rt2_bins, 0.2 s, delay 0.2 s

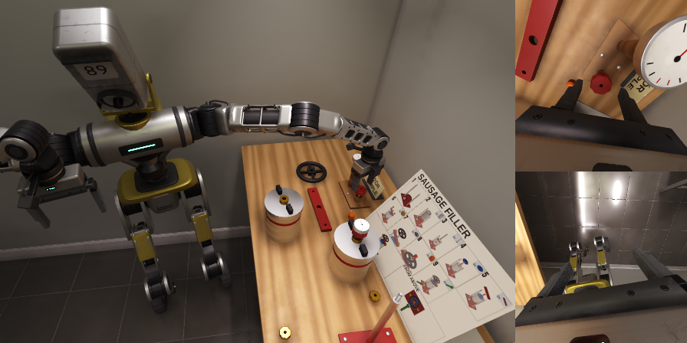R 295 -171 362, 0 0 -100, 0 -100 0, 110. L 269 710 99, 0 0 -100, -12 99 0, 65. Base. Camera 864 66 891, -69 26 -67, 37 93 -1

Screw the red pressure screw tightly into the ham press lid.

0 128 128 128 128 128 128 0 128 128 120 128 128 128 116 128 128 128
